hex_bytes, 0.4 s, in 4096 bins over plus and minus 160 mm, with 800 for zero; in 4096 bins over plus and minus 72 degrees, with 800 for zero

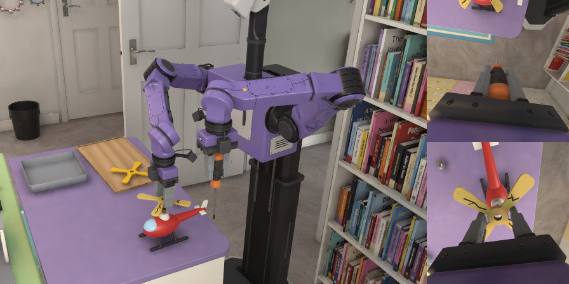R -117 790 1212, 0 100 0, 52 0 -85, 49. L 33 619 1084, 0 100 0, 90 -1 44, 30. Base. Camera 939, 2 44 90, 100 -4 0

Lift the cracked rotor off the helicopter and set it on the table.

7EC69A80980280380E958800800800800800800C86800800800
